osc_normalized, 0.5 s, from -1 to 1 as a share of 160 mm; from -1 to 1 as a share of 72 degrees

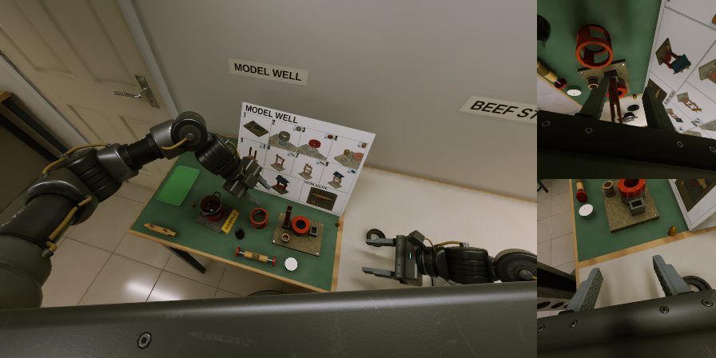R 269 -299 77, 30 69 -66, 92 -39 0, 72. L 460 2 123, -9 -53 -85, 76 -58 28, 48. Base. Camera 121 -5 708, 56 -3 -83, -5 -100 0

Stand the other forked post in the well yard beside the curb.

[0.000, 0.000, 0.000, 0.000, 0.000, 0.000, -0.31, 0.508, 0.551, 0.030, 0.116, -0.356, -0.251, 0.13, 0.000, 0.000, 0.000]
